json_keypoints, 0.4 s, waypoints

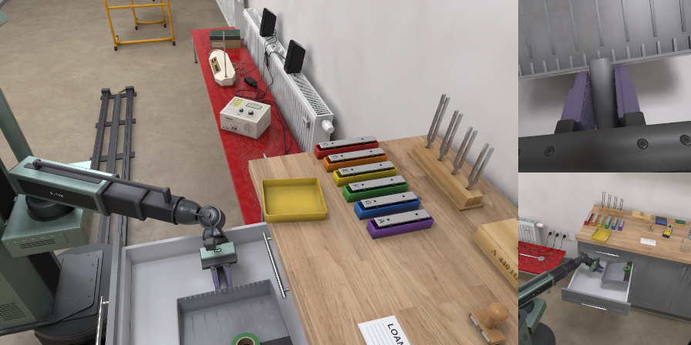R 550 -451 104, 1 -88 -48, -100 -1 0, 22. Base. Camera 510 -1014 963, 18 74 -65, 97 -23 0
{"arm": {"points": [548.9, -345.8, 161.6, 570.6, -450.9, 103.9, 528.7, -451.2, 103.9]}, "base": [0.0, 0.0, 0.000]}

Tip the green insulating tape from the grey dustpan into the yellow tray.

{"arm": {"points": [535.3, -343.6, 166.8, 546.3, -453.7, 119.4, 526.3, -453.9, 119.3]}}
